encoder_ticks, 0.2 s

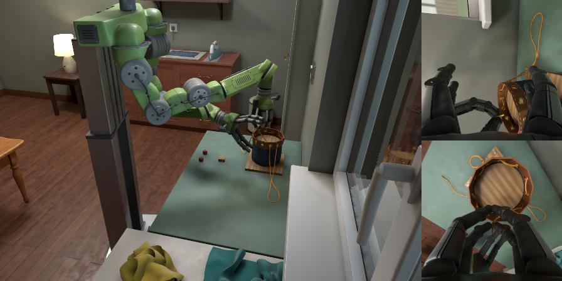R joints -21 22 71 15 53 -139 131, 573 -9 996, -2 -1 -100, 55 -84 0, 0, tips 19 -5 147, 18 6 148, -18 9 148, -18 -8 148. L joints -39 -34 56 83 -13 -37 32, 537 -101 1000, 86 -43 -26, -23 11 -97, 126, tips 18 74 147, 18 -73 147, -18 -74 147, -18 74 147. Torso joints 717. Base. Camera 381 -1290 1638, -2 87 -49, 100 3 0
1808,2302,2850,2214,2654,461,3541,0,19,-5,147,18,6,148,-18,9,148,-18,-8,148,1608,1656,2687,2994,1899,1628,2415,126,18,74,147,18,-73,147,-18,-74,147,-18,74,147,717,0,0,2048

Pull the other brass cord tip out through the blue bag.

1808,2318,2835,2207,2655,457,3529,0,19,6,142,18,-11,139,-18,-9,139,-18,10,139,1608,1656,2687,2993,1899,1628,2414,118,18,65,147,18,-65,147,-18,-65,147,-18,65,147,717,0,0,2048
